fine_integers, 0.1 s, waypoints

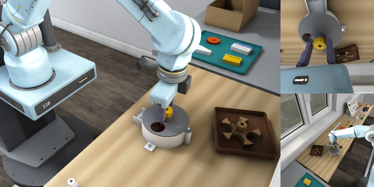R 629 30 78, 0 0 -100, -14 99 0, 40. Camera 857 -409 518, -45 62 -64, 81 59 0
62899,2987,7808,2214,-31311,7,4014

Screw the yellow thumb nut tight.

61475,2101,7818,15686,-27197,39,4013
